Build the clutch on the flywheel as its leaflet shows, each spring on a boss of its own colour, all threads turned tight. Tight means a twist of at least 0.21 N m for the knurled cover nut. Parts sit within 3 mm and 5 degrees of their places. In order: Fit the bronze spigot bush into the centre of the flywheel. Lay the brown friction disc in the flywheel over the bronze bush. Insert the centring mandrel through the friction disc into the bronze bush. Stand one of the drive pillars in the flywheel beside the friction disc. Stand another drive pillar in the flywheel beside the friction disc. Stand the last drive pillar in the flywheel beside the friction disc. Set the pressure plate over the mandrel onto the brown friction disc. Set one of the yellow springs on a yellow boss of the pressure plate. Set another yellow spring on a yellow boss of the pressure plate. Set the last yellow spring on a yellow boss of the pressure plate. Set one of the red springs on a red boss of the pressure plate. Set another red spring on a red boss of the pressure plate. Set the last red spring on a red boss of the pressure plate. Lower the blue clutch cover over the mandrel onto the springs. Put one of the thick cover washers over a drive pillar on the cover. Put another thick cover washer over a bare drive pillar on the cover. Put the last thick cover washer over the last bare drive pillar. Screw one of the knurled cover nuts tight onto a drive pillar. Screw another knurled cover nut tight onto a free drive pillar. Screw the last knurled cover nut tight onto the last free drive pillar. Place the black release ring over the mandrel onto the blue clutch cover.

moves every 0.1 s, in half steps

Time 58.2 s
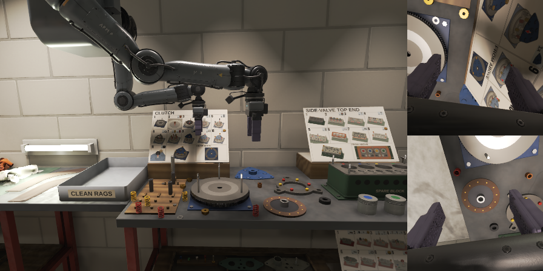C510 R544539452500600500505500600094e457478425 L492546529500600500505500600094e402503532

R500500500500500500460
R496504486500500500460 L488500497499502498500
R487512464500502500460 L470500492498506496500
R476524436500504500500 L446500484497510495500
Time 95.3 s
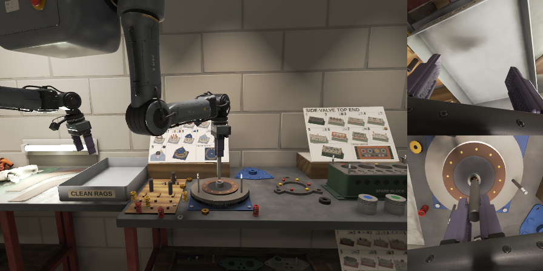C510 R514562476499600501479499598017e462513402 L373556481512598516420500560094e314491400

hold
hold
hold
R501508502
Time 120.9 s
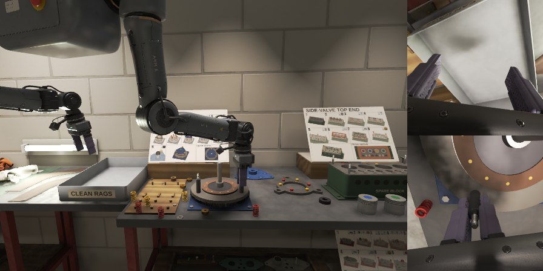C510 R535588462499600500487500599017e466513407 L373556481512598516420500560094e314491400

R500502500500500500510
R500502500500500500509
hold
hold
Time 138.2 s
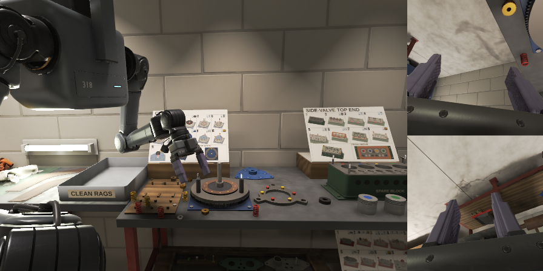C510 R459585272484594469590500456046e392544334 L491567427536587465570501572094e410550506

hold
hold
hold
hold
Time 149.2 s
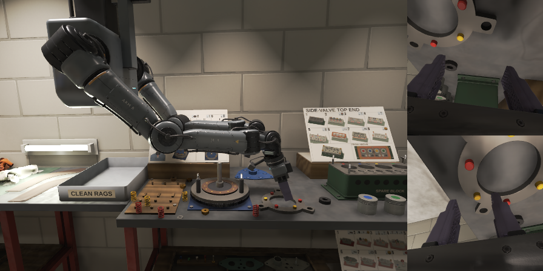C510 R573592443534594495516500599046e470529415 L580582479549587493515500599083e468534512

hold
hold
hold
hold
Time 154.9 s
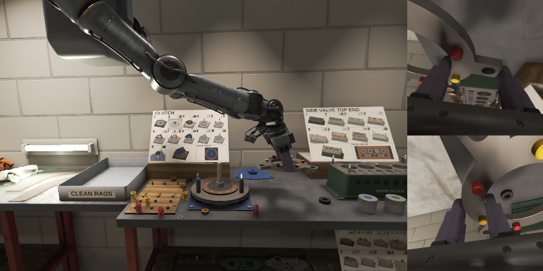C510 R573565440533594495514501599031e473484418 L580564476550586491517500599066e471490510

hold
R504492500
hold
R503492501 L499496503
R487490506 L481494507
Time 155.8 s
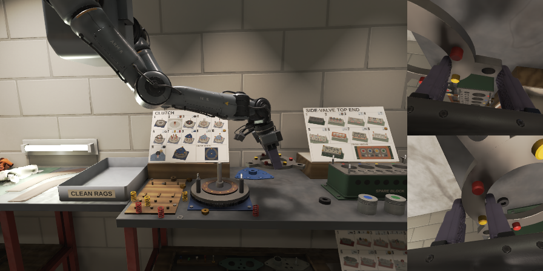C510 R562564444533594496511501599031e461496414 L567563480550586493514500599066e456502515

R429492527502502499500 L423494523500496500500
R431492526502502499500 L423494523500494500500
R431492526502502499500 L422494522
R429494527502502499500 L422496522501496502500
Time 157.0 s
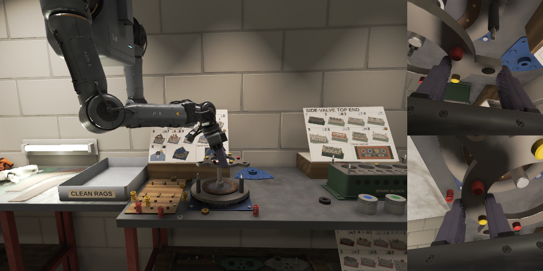C510 R517568459533594498503501600031e431510401 L519566496551586497506500600066e413513537

R494530510 L489532496
R501516506 L497518495
hold
hold
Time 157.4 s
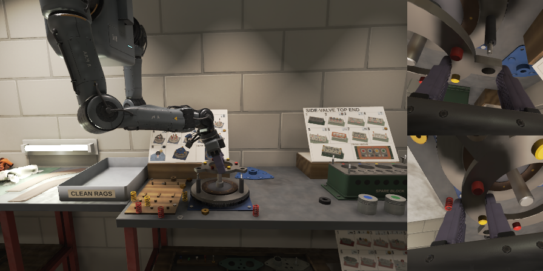C510 R515573460533594498503501600031e430510401 L518571496551586498506499600066e411512537

R501506506501504497500 L493510494500498500500
R498518505500502496500 L488522493497496499500
R495526504 L488530493
R500526504 L497528493
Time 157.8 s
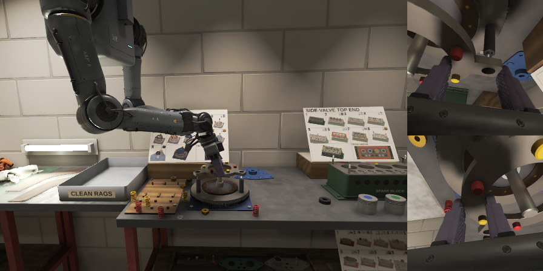C510 R514577460534594498501501600032e430510400 L516576496551586498504500600066e410512536

R505512506 L501516493
R505500506
hold
hold
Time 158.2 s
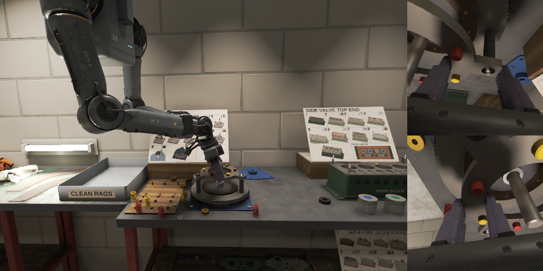C510 R515579460534594498501501600032e430510401 L516578496551586498504500600066e410512535

R504496505 L498500492
R503500505 L498502492
R503500505 L497502495
R503498507 L497500495
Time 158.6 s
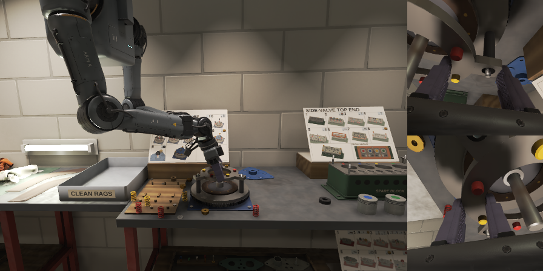C510 R514580460534594499501501600032e430510401 L516579496551586498504500600066e410512535

R503496505 L499500494
R502496504 L498498490
R504496503 L498498490
R505496502 L500498491
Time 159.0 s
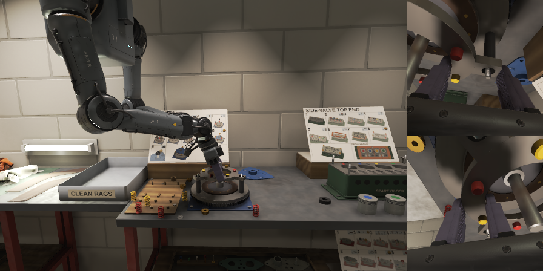C510 R514580460535594498501501600032e430510401 L516579496551586498504500600066e410512535

R507496506 L503500492
L502500495
R503498507
R502498508 L497500495
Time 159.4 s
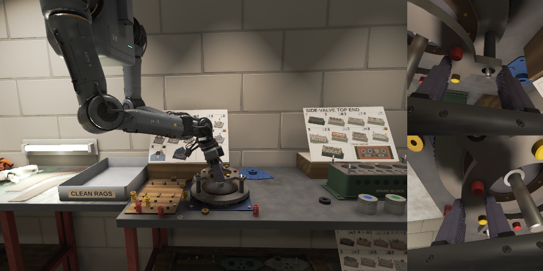C510 R515581460535594498501501600031e430510401 L517580496551586498504500600066e410512535

R501498506 L497502495
R503500505 L497504493
hold
R503498505500506500500
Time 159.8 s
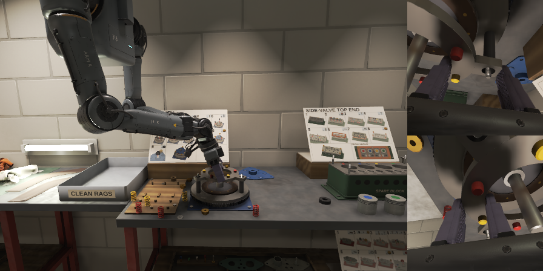C510 R515581460535594499501501600031e430510401 L517580496551586499504499600066e410512535

hold
hold
R501492506 L497500493
R501488506 L497494493
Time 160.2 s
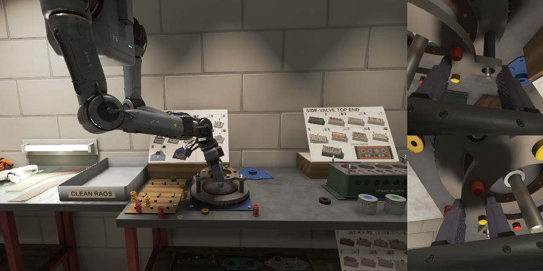C510 R514581460534594498501502600031e430510401 L516580496551586498504500600066e410512535

R503488505
hold
R504494505 L498498492
L498500492
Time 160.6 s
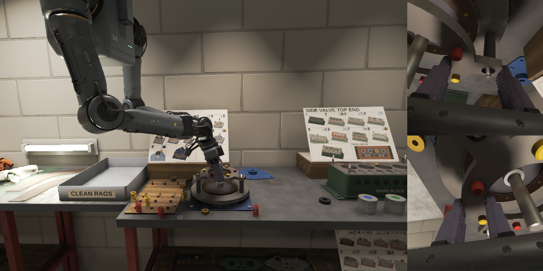C510 R514580460534594498501502600032e430510401 L516579496551586498504500600066e410512535

R503496505
R501496506 L497498493
R502496508 L497500495
R504496509 L500500496
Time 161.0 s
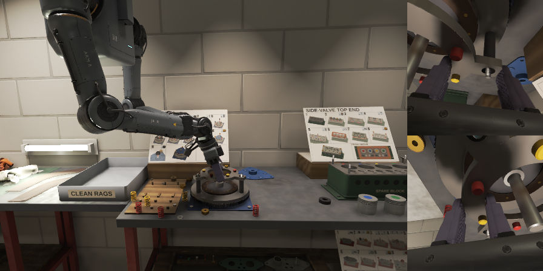C510 R514580460534594498501502600031e430510401 L516579496552586498504500600066e409512535

R505496506
R506496504 L500498491
hold
R504496503 L498500490
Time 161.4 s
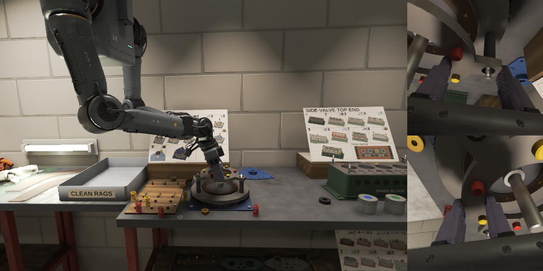C510 R515581460534594498501502600032e430510402 L516580496551586498504500600066e410512535

R503498505 L498500492
L499502494
R503498507 L499500494
hold
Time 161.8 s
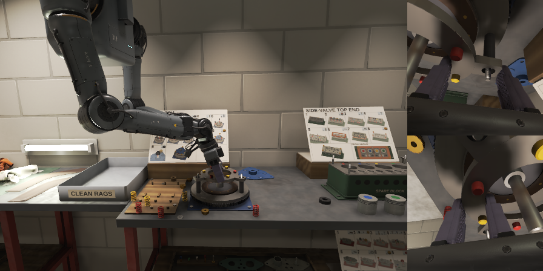C510 R514582460534594498501502600031e430510402 L516581496551586498504500600066e410512535

hold
hold
R505506506 L499510494
R505520506 L498524492
R504526505501506497500 L498528492
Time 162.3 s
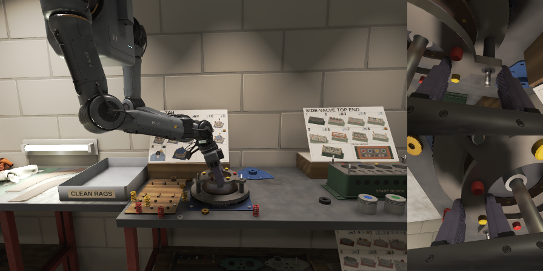C510 R515584460534594498501502600032e430510403 L516583496551586498503500600066e410513534

R504524505 L498528492
R505524506 L501528493
R505524506e511498510 L499528494
R505518506e512500506 L498520492499500498500
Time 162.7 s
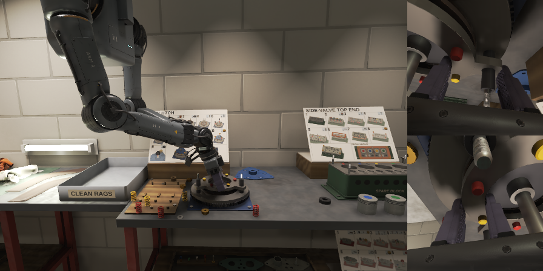C510 R515591460534594498501502600031e432510404 L517590496551586498504500600066e412513532

R504510505501506497500e506500508 L498514492
R503502505e502500508 L498506492
Re503500505
R503496507
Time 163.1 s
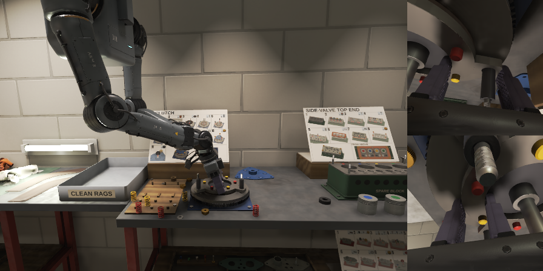C510 R515593460535594498501502600032e432510404 L517592496552585498504500600066e412513532

hold
R503500507502506499510 L498502492499500503510
R503500507502506499508 L498500492
R503498507
hold
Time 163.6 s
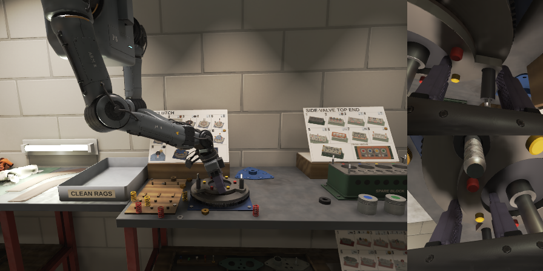C510 R516592461535594498502501600042e433510405 L516592495552585498504501600073e412513532

hold
L500500500500500500500
hold
hold
hold
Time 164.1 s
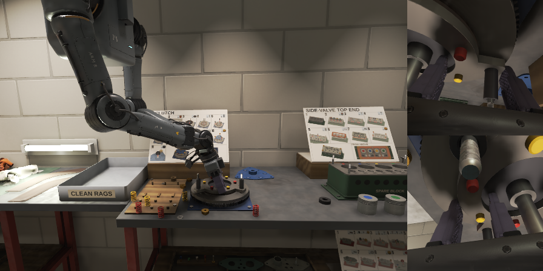C510 R515593460535594498504501600040e433510405 L516592495552585497504501600076e412513532

hold
R496478500 L500476500
R490454502501500502497 L498448501
R469440506502500508500 L490424507502502504500
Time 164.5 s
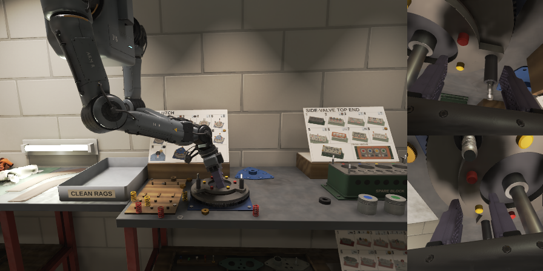C510 R514586461534594498503501600040e431510403 L516584495552586497504501600076e410513533

R446436508501500515500 L480408514502504508500
R422446513501502522500 L456416528502506514500
R405462518501502526500 L433432541505510520500
R397470520502500528500 L417444550505514524500
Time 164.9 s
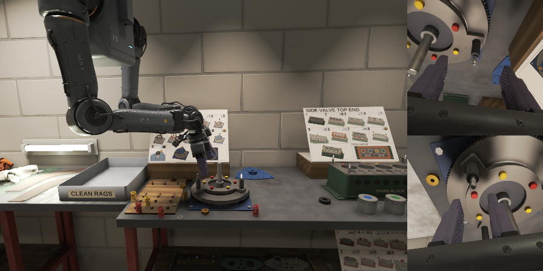C510 R495575464518598499504500600037e422512402 L504567502541591497510499599076e403511541

R398476519502500528500 L414450552506514526500
R413500512501502526500 L415454549505514524500
R434526511500502520500 L423458547502514523500
R460548508501500511500 L440470537502510519500
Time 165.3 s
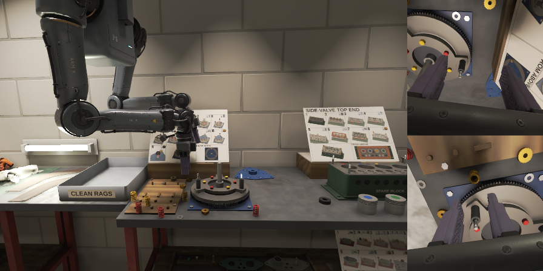C510 R478577467501600500505500600037e411513406 L487557513524597495521500598076e389507543

R483560501500500504500 L460482523502506513500
R496566500 L482492513502504508500
R500564500
R502552499
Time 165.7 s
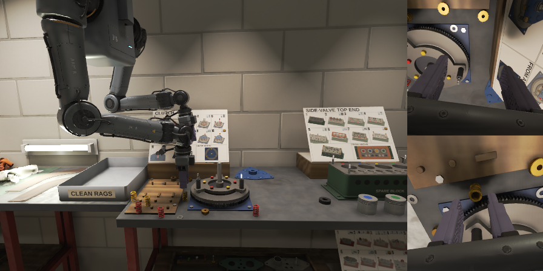C510 R477591467500600500505500600037e411513409 L483555515519598496523500597076e386506541

R501536502
R500520500
R500506500
hold
hold
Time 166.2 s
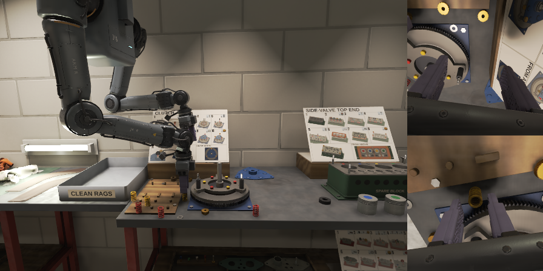C510 R477595467500600500505500600037e411513410 L483555515519598496523500597076e386506542

R501512502
R501524502
R502524499
R502518499
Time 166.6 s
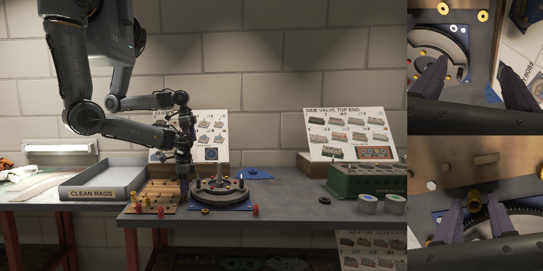C510 R477599467500600500505500600037e412513412 L483555515519598496523500597076e386506542

hold
R500502500
R500500500500500500463
R500502500
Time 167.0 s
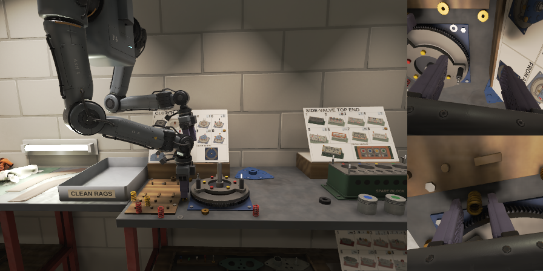C510 R477600467500600500505500600037e413513412 L483555515519598496523500597076e386506542

R500502500
hold
hold
hold
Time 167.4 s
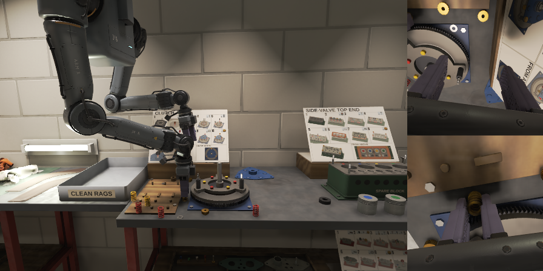C510 R477600467500600500505500600021e413513412 L483555515519598496523500597076e386506542

hold
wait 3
R500476500
R500448500
R500422500
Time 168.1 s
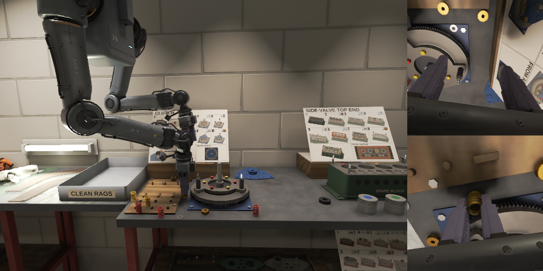C510 R477595467501600500505500600021e412513411 L483555515519598496523500597076e386506541

R503406501499498503500
R518402509499488503500
R537412518500474500500
R562442528500454500500
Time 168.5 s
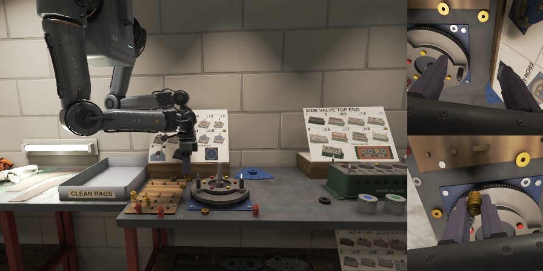C510 R481574469500600500495500600021e413513410 L483555515519598496523500597076e386506541

R578478534500442500500
R573512534500448500500
R554536525500462500500
R528544513500478500500
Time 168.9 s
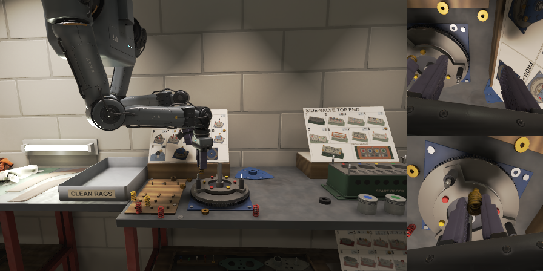C510 R496575476499600500458500591021e427511420 L483555515519598496523500597076e386506542

R511538504
R502522499502498499500
hold
hold
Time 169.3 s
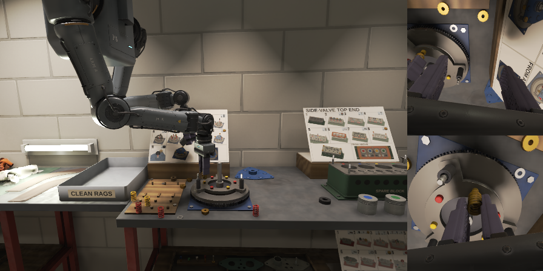C510 R498580476500600501454499589021e428510420 L483555515519598496523500597076e386506542

R500500500
R500502500
R498510501
R498518501
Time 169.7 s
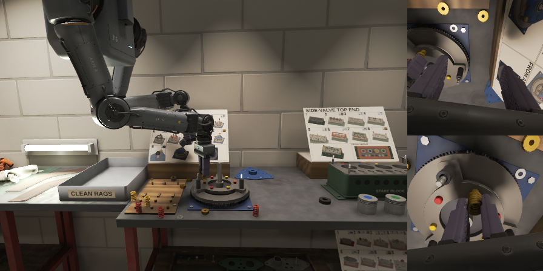C510 R498582476500600501455499589021e428510420 L483555515519598496523500597076e386506542

R500522500
R500518500
R500510500
hold
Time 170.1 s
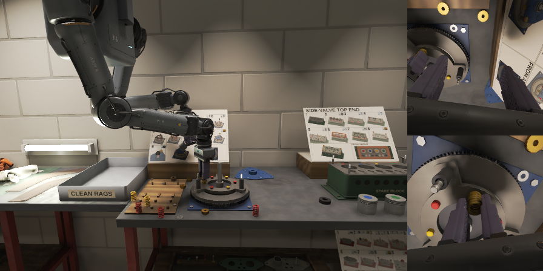C510 R498585476500600501455499589021e429510421 L483555515519598496523500597076e386506542

hold
R500502500500500500510
R500502500500500500509
hold
hold
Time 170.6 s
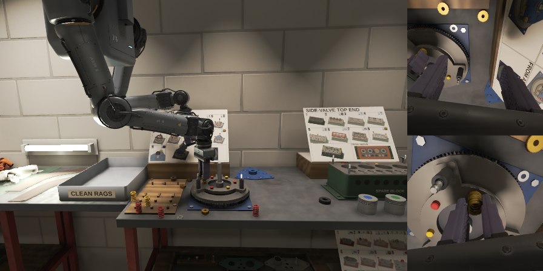C510 R498585476500600501455499589029e429510421 L483555515519598496523500597076e386506542

hold
hold
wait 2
R500478500 L514480496497500495500
R497452499500500500507 L530458488498500490500
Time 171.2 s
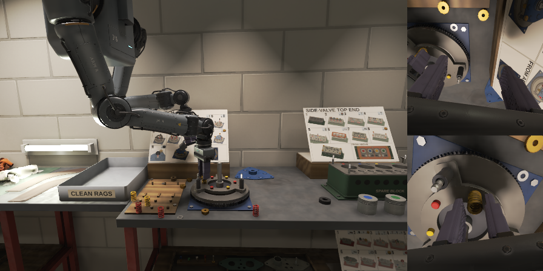C510 R497584477500600501455499589030e429510420 L484554514521598495523500597076e386507541

R481432498500504500500 L545438483496502486500
R458430495498508501500 L555422481494502483500
R428462488498514501500 L559414474495502480500
R406502484500520500500 L561414475495504480500
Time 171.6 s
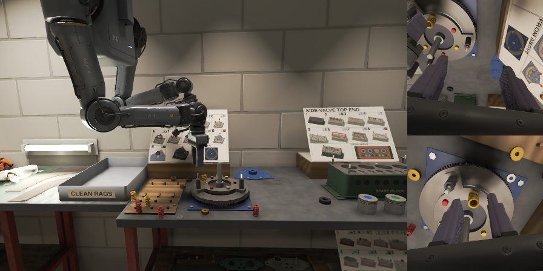C510 R489571475500600500460500592037e420512416 L496537510533594491524500597076e395509542

R396522485500522500500 L561412475495502480500
R397528482498520501500 L561412474493502481500
R399528483500520500500 L562412477495502480500
R397530484500520500500 L561412475495502480500
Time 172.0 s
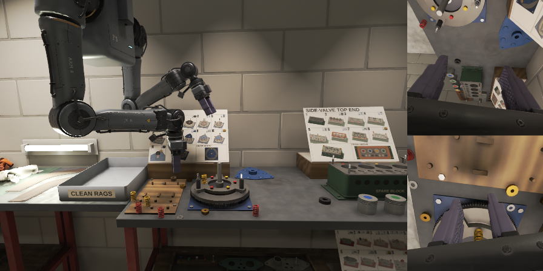C510 R466576472500600500476500597037e407513403 L510518505546588487526501597076e410512540

R397530484501522502500 L559416479495502480500
R399528483501522502500 L552424480496502482500
R399528483500520500500 L539442484496502486500
R400530485498520501500 L526462490498502490500
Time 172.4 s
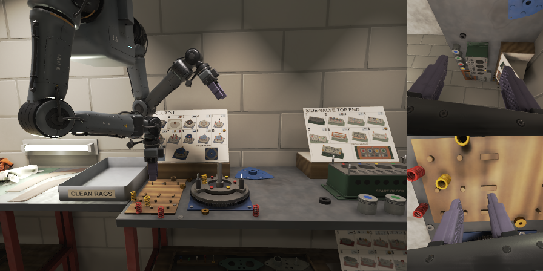C510 R443583468500600500492500600037e400511390 L521501500557581483528500596076e424513536

R407532486498518501500 L513482494
R420536489500516500500
R447536492500510500500
R473532495500506500500e494498496
